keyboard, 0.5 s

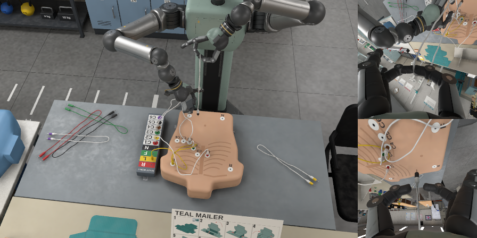R 46 1326 1043, 51 84 -15, 27 1 96, 22, tips 0 -21 128, 23 101 131, 0 19 131, -23 99 132. L 60 1021 1055, -68 69 -27, 69 46 -55, 0, tips 0 2 126, 23 -78 145, 0 -13 127, -23 -77 145. Base. Camera 1571, -2 81 59, 100 2 0

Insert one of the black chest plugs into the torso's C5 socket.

R> d20 f10 s6 x10 thumb 0 6 0 middle 0 -5 0 ring 0 -1 1 L> d1
